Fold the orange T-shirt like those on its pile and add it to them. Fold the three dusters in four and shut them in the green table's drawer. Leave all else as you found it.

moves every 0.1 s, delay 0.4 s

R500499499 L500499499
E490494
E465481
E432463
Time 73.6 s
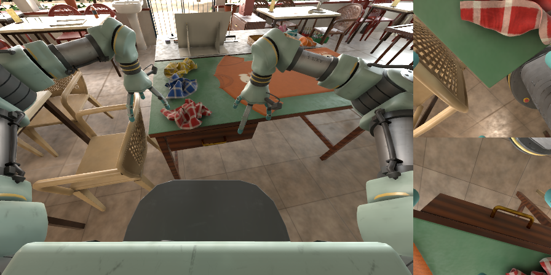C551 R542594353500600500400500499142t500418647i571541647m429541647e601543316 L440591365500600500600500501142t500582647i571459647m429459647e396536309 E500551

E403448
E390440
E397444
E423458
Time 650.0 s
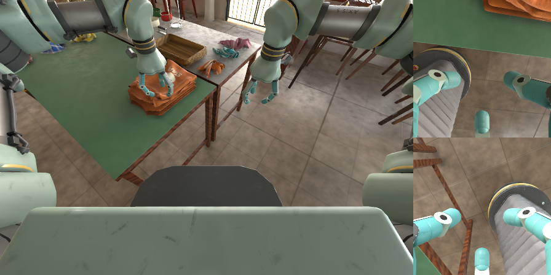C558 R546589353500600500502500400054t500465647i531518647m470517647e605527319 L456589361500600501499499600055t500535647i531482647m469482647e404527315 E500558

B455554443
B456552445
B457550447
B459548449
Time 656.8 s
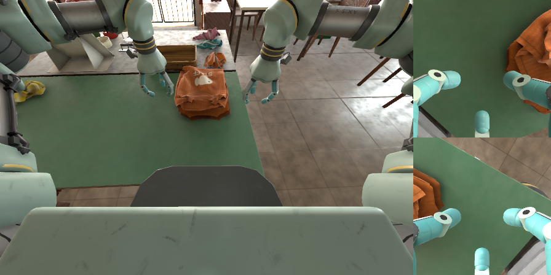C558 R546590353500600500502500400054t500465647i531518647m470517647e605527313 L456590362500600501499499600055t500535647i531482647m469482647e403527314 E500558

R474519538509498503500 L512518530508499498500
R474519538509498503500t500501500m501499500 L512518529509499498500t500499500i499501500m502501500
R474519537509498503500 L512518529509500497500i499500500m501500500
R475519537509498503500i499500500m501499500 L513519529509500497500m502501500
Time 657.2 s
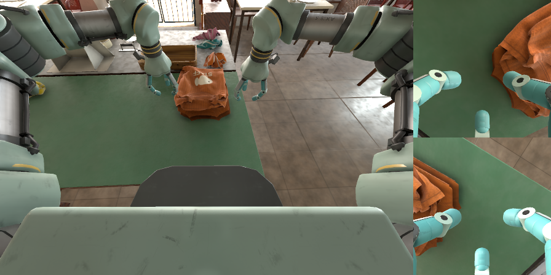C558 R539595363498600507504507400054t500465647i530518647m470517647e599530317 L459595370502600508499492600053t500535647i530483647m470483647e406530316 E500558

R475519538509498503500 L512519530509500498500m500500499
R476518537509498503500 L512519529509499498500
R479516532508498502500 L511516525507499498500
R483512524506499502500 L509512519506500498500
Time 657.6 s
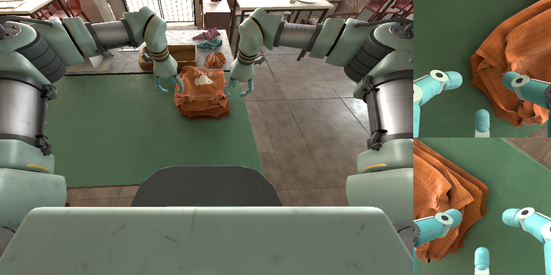C558 R531601376494599516506516402052t500466647i530517647m470517647e590536322 L464601380504598517498483599051t500534647i529483647m471483647e411536319 E500558

R490506514504499501500 L505506511504500499500m500500501
R495502506 L502502504
hold
hold
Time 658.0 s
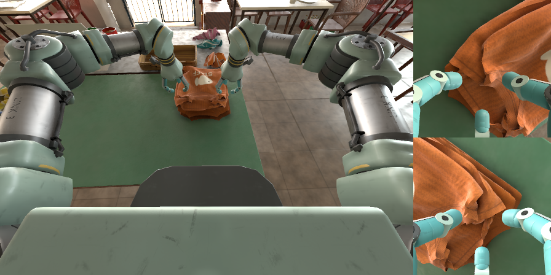C558 R523608388491597524507525403051t500466647i529517647m471516647e581542326 L467608390506597525497475597051t500534647i529483647m471483646e416542322 E500558

hold
hold
R500504500 L501504500
R500511502 L501510502
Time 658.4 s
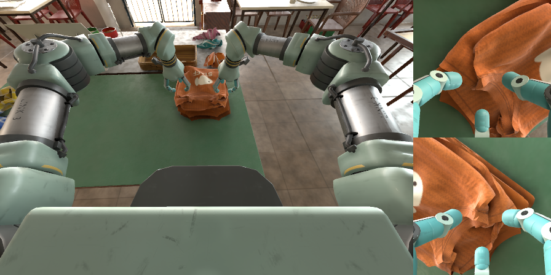C558 R521609391490596527508527404051t500466647i529517647m471516647e578544327 L468609392507596528497472596051t500534647i529483647m471483647e417544323 E500558

R500519505 L501519504
R500524507 L501524505
R499526507 L501526505
R499525506 L501524504
R499522504 L501522503
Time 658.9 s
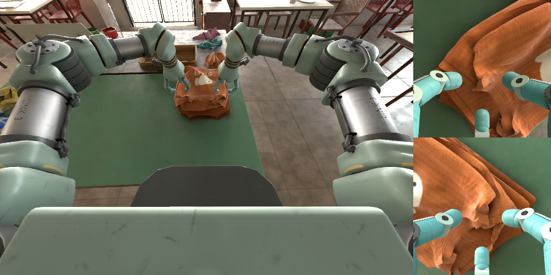C558 R521610391490596527508528404051t500466647i529517647m471516647e578545327 L468610393507596528497472596051t500534647i529483647m471483647e418545323 E500558

R500519503 L502519502
R500517502 L501517502
R500515501 L501514502
R500512500 L500511501
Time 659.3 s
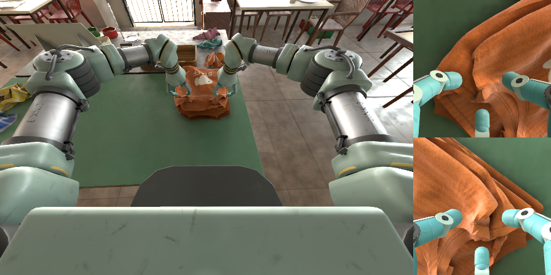C558 R520619394490596526508527404051t500466647i529517647m471516647e575551327 L469619395507596528497472596051t500534647i529483647m471483647e420550324 E500558

R501508500 L500507500
L500503499
hold
R500499498
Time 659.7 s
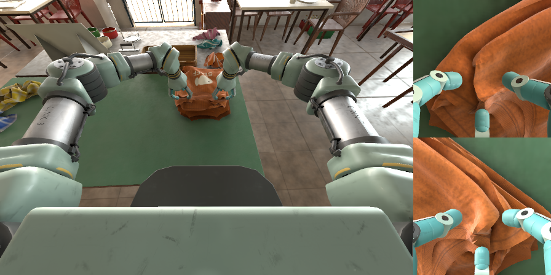C558 R520626395490596527508527404051t500466647i529517647m471516647e573556328 L469626396507596528497472596051t500534647i529483647m471483647e422555324 E500558

hold
hold
hold
hold
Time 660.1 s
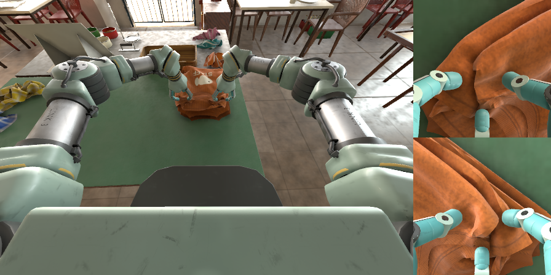C558 R520627396490596527508527404051t500466647i529517647m471516647e572557328 L469627396507596528497472596051t500534647i529483647m471483647e423556324 E500558

hold
hold
hold
Rm500501500
Rm500501499
hold
hold
hold
Rm500500501
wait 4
R500499499t500501500i499499500m501499500 L500499499t500499500m501501500
Rt500507498i492495497m508495497 Lt500493498i493505498m508505497
R500499500t500504500i497498500m503498500 L501499500t500496500i497502500m503502500
R500499500t500510497i489493496m511494496 L501499500t500492498i490506497m510506497
Rt500519493i478487489m522487489 Lt500482493i478513489m522513489
Rt500504499i495497499m505497499 Lt500496499i495503499m505503499
Rt500493503i508505504m492505504 Lt500506502i506496503m493496503
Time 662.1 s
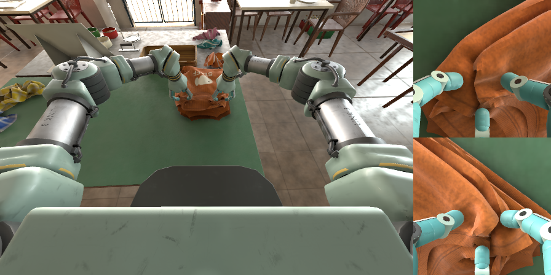C558 R520627396490596527508527404043t500470646i525515646m475514646e572557328 L469627396507596528497472596044t500530646i526485646m475486646e423556324 E500558

Rt500490505i512507507m487507507 Lt500509504i511493506m488493506
R500498499 L500498499t500504502
R500498500t500501500i498499500m502499500 Lt500499500i499501500m502501500
Rt500509497i489494496m511494496 L500499500t500490496i486508494m515508494
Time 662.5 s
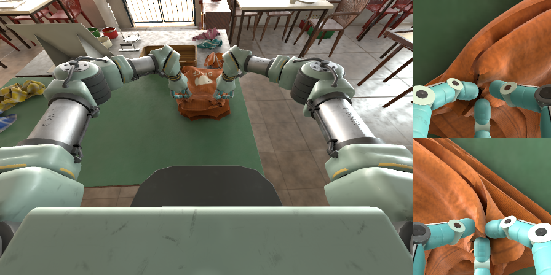C558 R520628396490596527508527404015t500481643i513507641m488507641e572557328 L469627397507596528497472596017t500519643i513492642m487493642e423556324 E500558

Rt500504498i495497498m504498498 Lt500498499i497502499m503501499
R500499499t500500501i502501501m498501501 Lt500489496i487508494m513507494
Lt500504503i507496504m492496504
Rt500500502i502501502m498501502 Lt500502503i505497504m495497504
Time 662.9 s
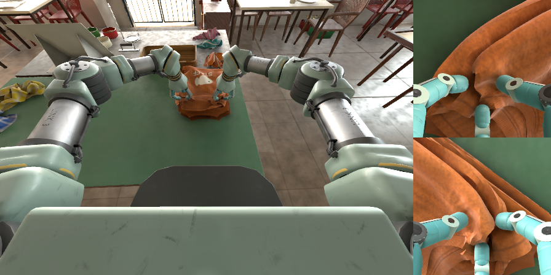C558 R520628397490596527508527404030t500476646i519511646m481511646e571557328 L469627397507596528497472596029t500524645i519489645m482490645e424556324 E500558

Rt500504498i494497498m505497498 L500498499t500502501i501500501m500500501
Rt500504500i497498500m502499500 Lt500487495i483510491m517510491
R500499499t500506498i493496497m506496497 Lt500477488i471517480m529517480
Rt500512495i486492492m514492493 L501498499t500479489i475514482m525514482
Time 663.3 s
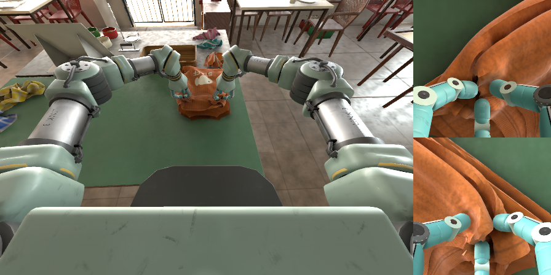C558 R520628397490596527508527404031t500476647i520512646m480511646e571557328 L469628397507596528497472596019t500520645i515492644m486492644e424556324 E500558

Rt500502499i497498499m503498499 Lt500489495i486508492m513507492
R500498499t500496502i505503503m496503503 L500499499t500495499i492504497m506501498
Rt500492504i510506505m491505505 Lt500499501i497502500m502499501
Rt500499501i501501501m499501501 L500499499i496502499
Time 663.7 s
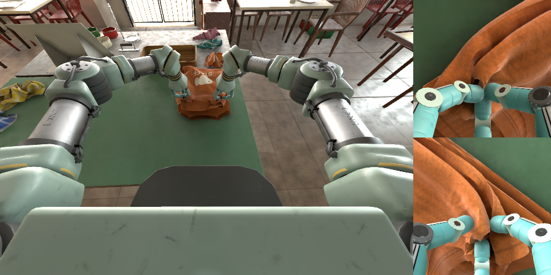C558 R520628397490596527508527404014t500484645i512507644m487507643e571557328 L469627397507596528497472596000t500511641i506497640m496500639e424556324 E500558

Rt500510496i488493494m512493494 Lt500500501i498501501m501498502
Rt500518491i478487487m522488487 Lt500501501i500500501m499497502
R500499499t500516492i480488488m520489488 Lt500502501i501499501m498497502
Rt500516491i480488485m520489486 Lt500502501i501499501m498497502
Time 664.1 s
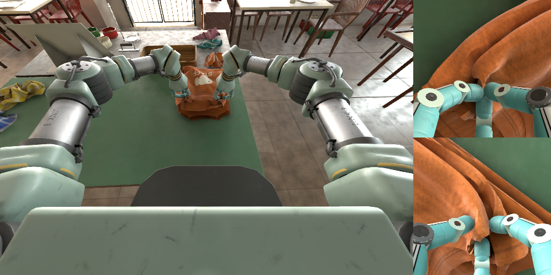C558 R520628397490596527508527404022t500480646i516510646m484509646e571557328 L469628398507596528497472596000t500511643i507497642m495499641e424556325 E500558

Rt500515492i480489486m518490487 L500498499i503498502m497497503
Rt500514493i481490487m517491488 Lt500503502i505497503m494496503
Rt500516491i477488484m521489485 Lt500500502i503498502m496497502
Rt500521486i472485477m526486478 Lt500499500i497501499m503501499
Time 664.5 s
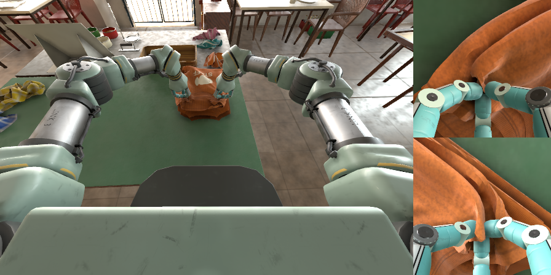C558 R520628397490596527508528404003t500489643i509504642m493503642e571557328 L469628398507596528497472596005t500513645i508496644m492496644e424556325 E500558

R500498499t500522485i471484475m527485476 Lt500498501i499501501m501500501
Rt500523485 Lt500495498i494503497m505503497
L500499499t500487494i485509491m514509491
Lt500480488i476514482m524514482
Lt500480488i477514481m523513482
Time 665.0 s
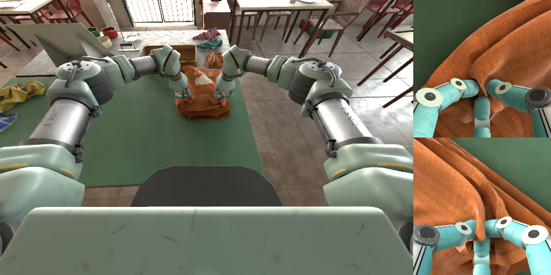C558 R520628397490596527508528404002t500490643i509504643m493504642e571557328 L469627398507596528497472596010t500514646i511494646m489494646e424556325 E500558

Lt500475483i472517474m528517474
Lt500474482i471518472m529517473
Lm529518472
hold
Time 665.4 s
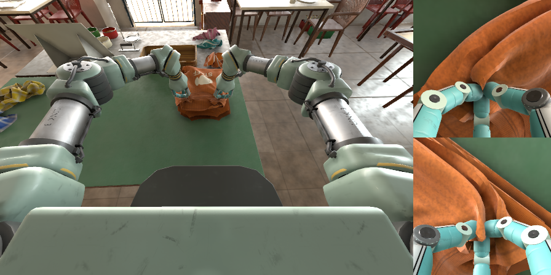C558 R520628397490596527508527404002t500490643i509504643m493504642e570557328 L469628398507596528497472596000t500510645i505496644m495496644e425556325 E500558

hold
hold
hold
R501498498
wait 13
R500496498 L500495498
R500492497 L500492497
R501487497 L500487497
R501483497 L500483496
R502480497 L500480496
R501479497 L500480496
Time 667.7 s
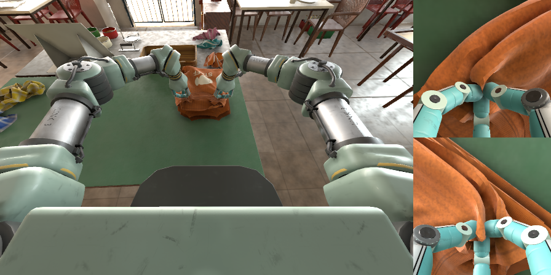C558 R520627397490596527508527404002t500490643i509504643m493504642e571557328 L469627398507596528497472596000t500509645i505496644m495496644e425556325 E500558

R501479497 L500480496
R501480497 L500480496
R501482497 L500482497
R501486497 L500486497
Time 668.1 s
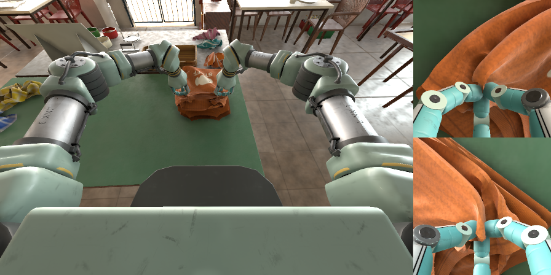C558 R520622397490596527508528404002t500490643i509504643m493504642e572554328 L469622397507596528497472596000t500509645i505495644m495496644e423553324 E500558

R501490498 L500490498
hold
hold
hold
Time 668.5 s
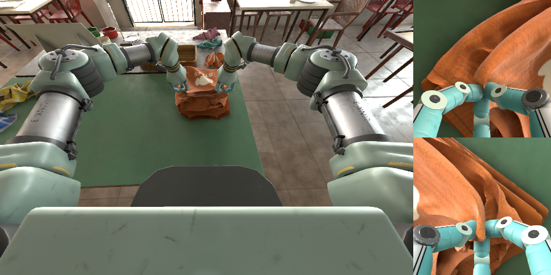C558 R520617396490596527508527404002t500490643i509504643m493504642e573550328 L469617397507596528497472596000t500509645i505496644m495496644e422550324 E500558

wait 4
L500499498
hold
R500496497501500500500 L500496497
R501491495 L500491495501500500500
R502485493502500500500 L500485492502500500500
R503480489503500500500 L500480489503500500500
R503478487504500500500 L499478486504500500500
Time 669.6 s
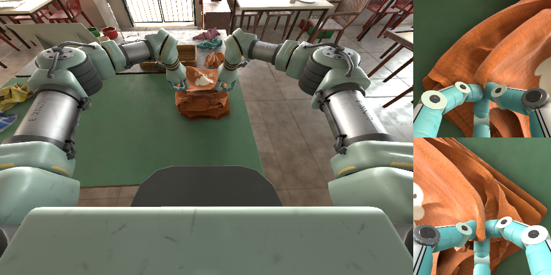C558 R521615396490596527508527404002t500490643i509504643m493504642e573549328 L469615397507596528497472596000t500509645i505496644m495496644e422548324 E500558

R503480485504500500500 L500480484504500500500
R503486485504500500500 L499486483504500500500
R502492485504501500500 L500491483504500500500
R502498483505501501500 L500498482505500501500
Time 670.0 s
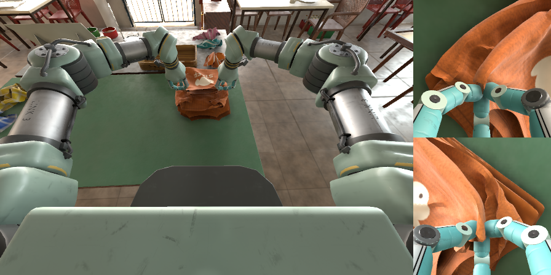C558 R521612395490595528508529405002t500490643i509504643m493504642e576547327 L469612395507595529497471596000t500509645i505496644m495496644e419546323 E500558

R501504481505500501500 L501504481505500500500
R502509480505500501500 L501509480505500500500
R502514480505500500500 L501513479505500500500
R501516481506500500500 L500516480506499500500
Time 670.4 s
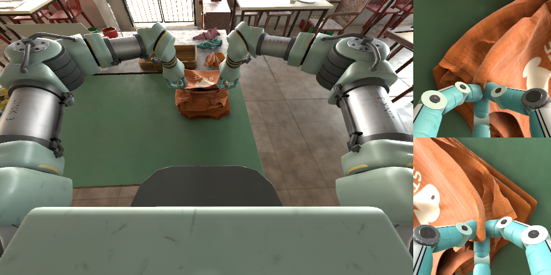C558 R522607391490594533508534406002t500490643i509504643m493504642e582543326 L469607390507594534497466594000t500509645i505496644m495496644e414543321 E500558

R501517483506500500500 L500517482506499500500
R501517485506500500500 L500517484506499500500
R501518487506500501500 L501518486506500500500
R501518488507500501500 L501519487506500501500
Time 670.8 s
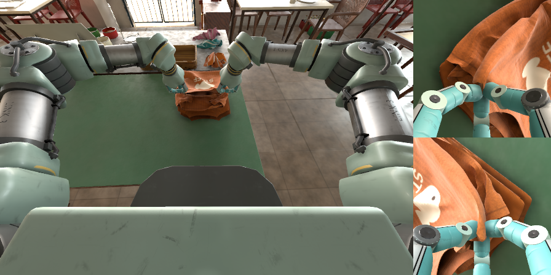C558 R522609385489592538507539408002t500490643i508504643m493504642e587545324 L469609385507592539497461592000t500509645i505496644m495496644e409544319 E500558

R501520490507500501500 L501519488507500501500
R501519491506500500500 L501518490506500500500
R501516493505500500500 L500516492505500500500
R500511495 L500511495504500500500
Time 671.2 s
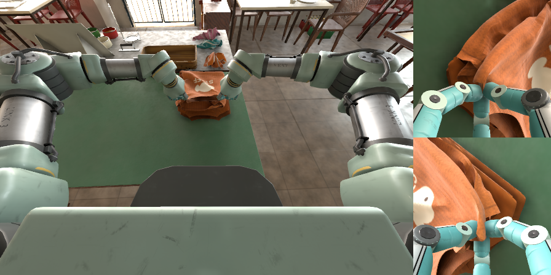C558 R523615381489589545507545411002t500490643i508504643m493504642e591549323 L469615380506589545496455589000t500509645i505496644m495496643e406548318 E500558

R500505497502500500500m527484476
hold
hold
hold
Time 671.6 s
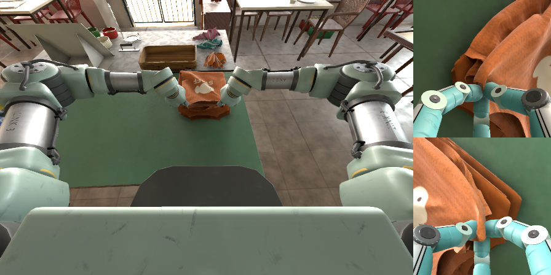C558 R523622378489586551506551414002t500490643i508504643m493504642e593554322 L469622377506586551496449586000t500509645i505496644m495496643e404553317 E500558

R500502499 L500502495
R500506499 L500506492
R499509498 L500508490
R499510498 L500509489
R498510498 L500509489
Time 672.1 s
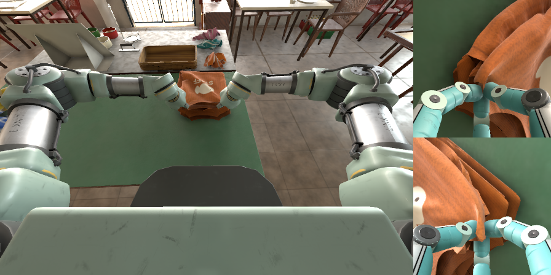C558 R523623378489585552506553415002t500490643i509504643m493504642e593556322 L469623377505585553496447585000t500509645i505496644m495496643e404554317 E500558

R499509498 L500508489
R499506498 L500506491
hold
hold
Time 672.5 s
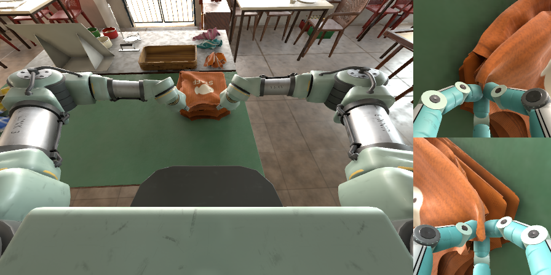C558 R523626378489585552506553415002t500490643i509504643m493504642e593557322 L469626374505585553496447585000t500509645i505496644m495496643e404556317 E500558

R500499499
hold
hold
hold
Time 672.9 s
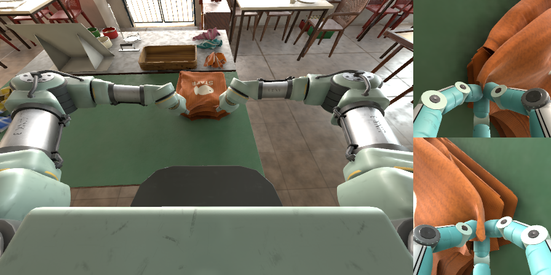C558 R522629378489585552506553415002t500490643i509504643m493504642e592559322 L469628372505584553496447585000t500509645i505495644m495496643e403558316 E500558

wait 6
Lm529518473
Lt500475483i472518473m528517474
Lt500477484i473517476m526516476
Lt500486492i484511488m516510488
Rt500521486i472485477m526486478 Lt500501500i501501500m499500500
Rt500512494i483491489m515492490 Lt500507502i509496503m491496503
Rt500500501i498499500m500500501 Lt500507502i510496503m490495503
Rt500494503i505504504m493504504 Lt500506502m491495503
Rt500493503i506504504m492505504 Lt500502500i504498501m496498501
Ri506504503m492505503 Li501500500m499500500
Rt500494501i506503501m494504501 Lt500503500i502498500m498499500
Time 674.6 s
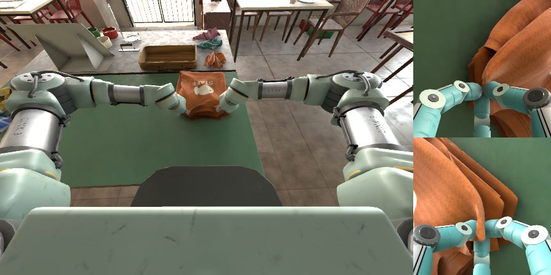C558 R522629378489585552506553415003t500490644i509504643m493504643e592559322 L469629372505585553496447585007t500513646i509494645m491495645e403558316 E500558

Rt500497500i503502500m497502500 Lt500503500
hold
hold
Rt500497500i503502500m497502500 Lt500503500i503498500m497498500
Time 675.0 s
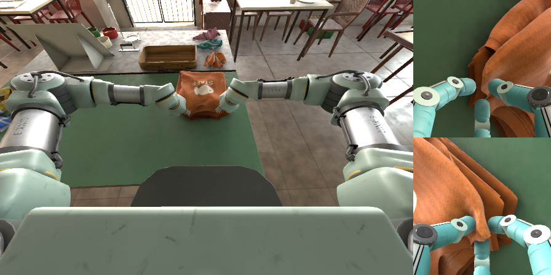C558 R522629378489585552506553415018t500483647i514509647m485509647e592559322 L469628372505585553496447585018t500517646i515492647m485492646e403558316 E500558

Lt500503500
Ri503501500 Li503499500
R500499498
Rt500496500i503502500m497502500 Lt500504500i504498500m496498500
hold
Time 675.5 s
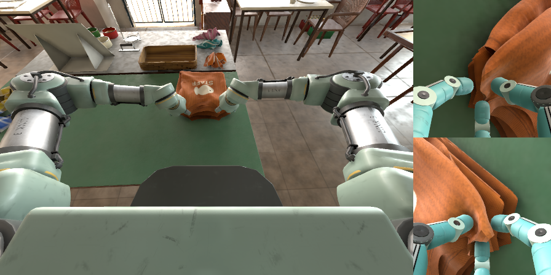C558 R522629378489585552506553415025t500479647i518511647m482511646e592559322 L469628372505585553496447585025t500521646i517489647m482490647e403558316 E500558

hold
hold
R501497497t500497500i504502500m496502500 L500497497t500504500i503498500m497498500
R502493493t500497500 L499493493
R504488489t500494500i505503500m495503500 L498488488t500506500i505497500m495497500
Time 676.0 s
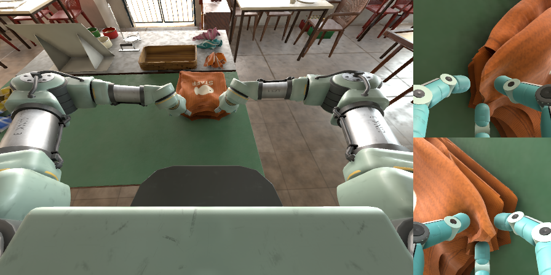C558 R522629378489585552506553415033t500475647i521512647m479513647e592560322 L469628372505585553496447585033t500525646i521488647m479488647e403558316 E500558

R505482484t500496500 L497482483499500500500
R506477481498500500500t500496500i504502500m496502500 L496477481498500500500t500504500i504498500m496497500
R506471479495500500500 L496472480495500500500e492477497
R507467479493500500500t500497500i503502500m497502500 L495468479493500500500t500503500i503499500m497498500
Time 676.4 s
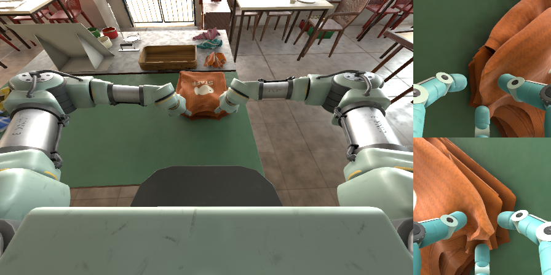C558 R523628377489585552506553415041t500471647i525515647m475515647e592559321 L469628370505585553496447585041t500529646i525486647m476486647e403558316 E500558

R508463478491500499500m498501500 L494464478491500500500i502499500
R511462476490500499500t500497500i502501500m498501500e509468495 L493463477490500500500t500502500i502499500m498499500e494482495
R513463475488500498500 L490464476488500501500e491474493
R518466473486501497500t500498500i502501500m498501500 L485467475486500501500t500502500i502499500m498499500e490472491
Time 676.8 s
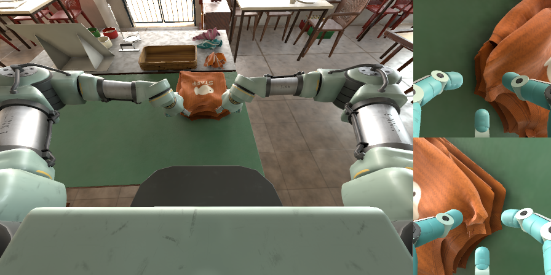C558 R525621371489586550506551414050t500467647i529517647m471517647e596555320 L468621365506586551496450586051t500534647i529483647m471483647e400553315 E500558

R524468473483501496500 L478468474483499502500
R532470471482502495500t500499500 L471471473481498503500
R540472470481502495500 L463473472480498503500
R543476471482502495500 L460476473482498503500
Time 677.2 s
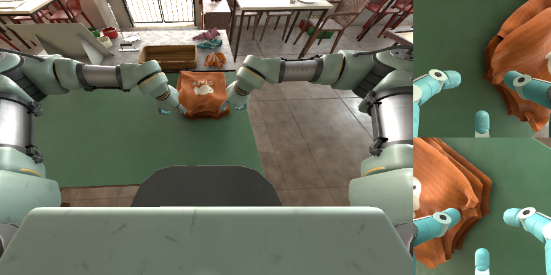C558 R528609363490591540507540409055t500464647i531518647m469518647e600544319 L465609357505591540496460591055t500536647i531482647m469482647e397545313 E500558

R540481475485502496500 L463480476485498503500
R530486481489501497500 L472486481489499502500
R517492489493501498500 L484491489
hold
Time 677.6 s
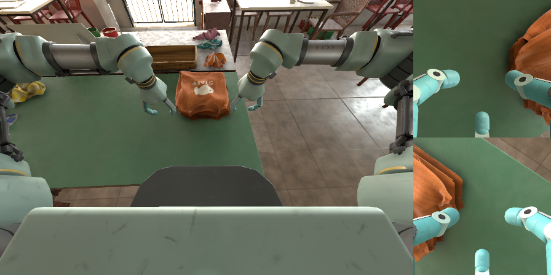C558 R539601354496598521507521403058t500463647i532519647m468519647e605535315 L456601348502598521495479598058t500537647i532482647m468481647e392535308 E500558

R502498498
hold
L500499499
hold
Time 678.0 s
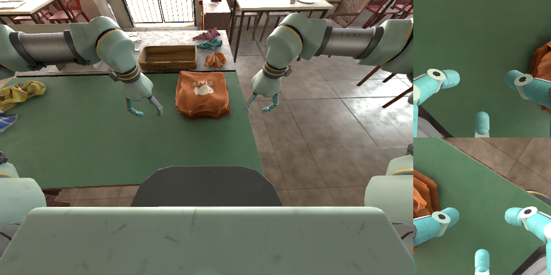C558 R549597348499600509506509401058t500463647i532519647m468519647e611531310 L447597343500600509495491599058t500537647i532482647m468481647e386531302 E500558

B496506501
R500499499 B489518503
L498499497500500500500 B481532506
B475542508
B471548510
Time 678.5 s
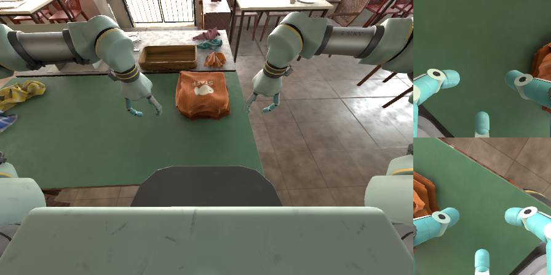C558 R549596348500600508505508400058t500463647i532519647m468519647e611531310 L447596342500600509495491599058t500537647i532482647m468481647e386531302 E500558

L496499498 B470549510
B473545508
B478536506
B486523505
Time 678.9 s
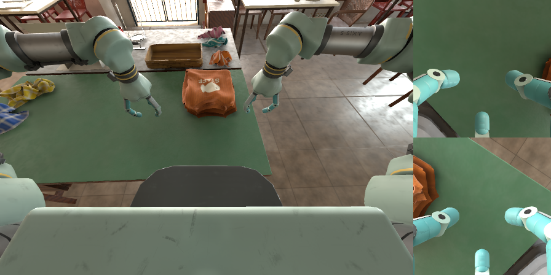C558 R547597347499600508505508400058t500463647i532519647m468519647e608530309 L445596341499600509495491599058t500537647i532482647m468481647e383531300 E500558

B494510502
B500504500
B501506500
B500512500
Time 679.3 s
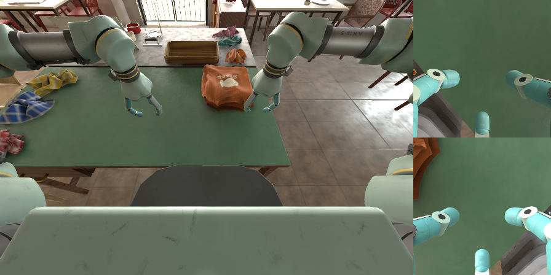C558 R550596349500600509506509401058t500463647i532519647m468519647e613531311 L447597343500600509495491599058t500537647i532482647m468481647e388531304 E500558

B500519500
L493498495 B500526500
B500531501
B500535500
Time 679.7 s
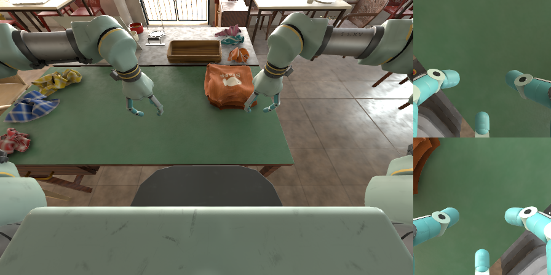C558 R549597349499600508505508400058t500463647i532519647m468519647e610531309 L447597343499600508495492600058t500537647i532482647m468481647e385531303 E500558

B500540500
B500544500
B501548500
B501552500
